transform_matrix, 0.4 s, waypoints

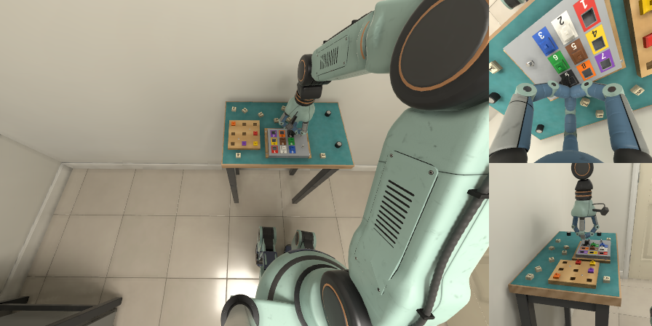R 459 81 850, -1 0 -100, 81 59 -1, 0, tips 0 -8 132, 7 3 132, -6 4 132. Base. Camera 36 217 1429, 41 5 -91, 11 -99 0
matrix: -0.588 0.809 -0.011 0.459 0.809 0.588 -0.002 0.081 0.005 -0.010 -1.000 0.850; gripper: 0.000; thumb: 0.000 -0.008 0.132; index: 0.007 0.003 0.132; middle: -0.006 0.004 0.132
base: 0.000 0.000 0.000

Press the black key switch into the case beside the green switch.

matrix: -0.588 0.809 -0.012 0.459 0.809 0.588 -0.002 0.081 0.005 -0.011 -1.000 0.857; gripper: 0.026; thumb: 0.000 -0.021 0.133; index: 0.019 0.010 0.132; middle: -0.018 0.011 0.132
